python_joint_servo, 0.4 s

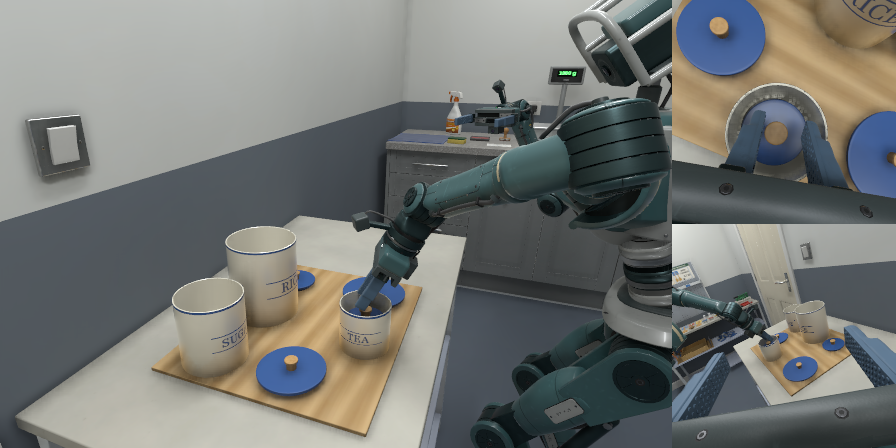R joints 38 24 -2 121 -78 78 -18, 401 -85 375, 11 99 -7, 99 -12 -6, 110. L joints 41 115 -63 133 -120 51 76, 320 484 113, 40 26 -88, 57 -82 2, 36. Torso joints 363. Base. Camera -101 1012 505, 64 -69 -35, -73 -68 0
right.servo_j([0.671, 0.419, -0.035, 2.106, -1.357, 1.353, -0.320])
right.gripper.move(0.110)
left.servo_j([0.709, 2.005, -1.100, 2.329, -2.092, 0.884, 1.319])
left.gripper.move(0.036)
torso.move(0.363)
base.move(0.000, 0.000, 0.000)

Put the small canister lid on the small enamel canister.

left.servo_j([0.705, 1.713, -0.830, 2.263, -2.051, 1.229, 1.314])
left.gripper.move(0.039)
